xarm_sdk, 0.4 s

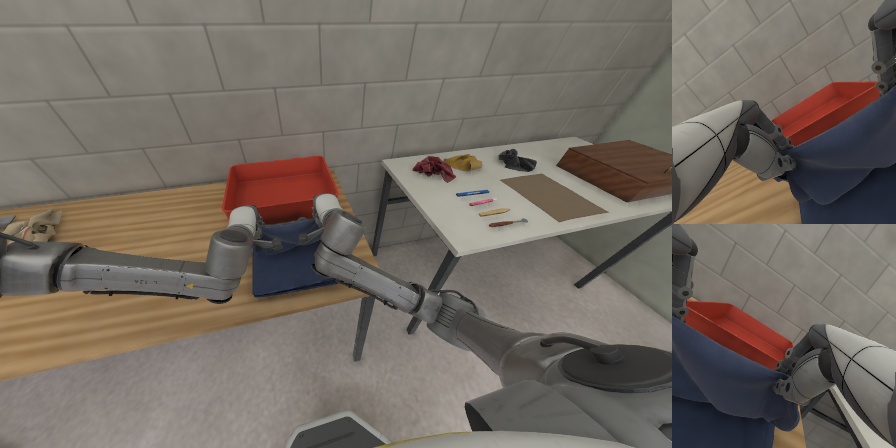R 653 -97 164, 48 6 -87, 88 -4 48, 4, tips 16 36 134, 26 55 136, 6 59 136, -11 53 132. L 654 85 162, 48 -7 -87, -88 -3 -48, 2, tips 16 -36 135, 26 -54 136, 8 -56 136, -12 -53 132. Base. Head -14 43. Camera 136 -20 630, 70 -18 -69, -25 -97 0
right.set_servo_cartesian([653.2, -96.6, 164.0, 151.1, -3.9, 89.6])
right.set_gripper_position(37)
right.move_thumb(16.2, 36.5, 134.4)
right.move_index(26.4, 55.2, 136.1)
right.move_middle(6.4, 59.0, 136.2)
right.move_ring(-11.2, 53.0, 131.8)
left.set_servo_cartesian([653.5, 85.4, 162.3, -151.2, -4.1, -90.4])
left.set_gripper_position(20)
left.move_thumb(16.1, -36.0, 134.9)
left.move_index(26.3, -53.7, 135.6)
left.move_middle(7.8, -55.7, 136.1)
left.move_ring(-11.6, -52.7, 132.3)
base.move(0.0, 0.0, 0.0)
head.move(-14.2, 43.1)

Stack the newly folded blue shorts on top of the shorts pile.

right.set_servo_cartesian([631.1, -96.9, 148.0, 149.1, -4.2, 89.7])
right.set_gripper_position(3)
right.move_thumb(21.2, 73.1, 117.8)
right.move_index(18.9, 32.4, 124.5)
right.move_middle(5.8, 47.0, 129.8)
right.move_ring(-11.1, 51.0, 130.9)
left.set_servo_cartesian([631.8, 85.8, 146.7, -149.0, -4.3, -90.2])
left.set_gripper_position(0)
left.move_thumb(21.1, -74.9, 116.9)
left.move_index(18.9, -32.7, 125.2)
left.move_middle(5.1, -43.7, 128.9)
left.move_ring(-11.5, -51.8, 131.7)
base.move(-0.1, 0.0, 0.0)
